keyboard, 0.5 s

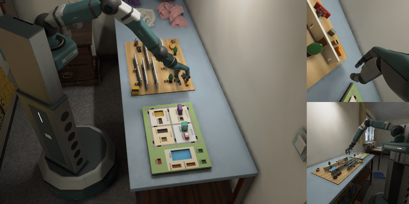R 173 1118 1226, 14 94 -31, 93 -2 36, 11, tips 15 28 124, 15 66 125, 6 43 74. Base. Camera 1214, 0 72 69, 100 0 0

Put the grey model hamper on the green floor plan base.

> d17 f6 w107 k1 q10 x1
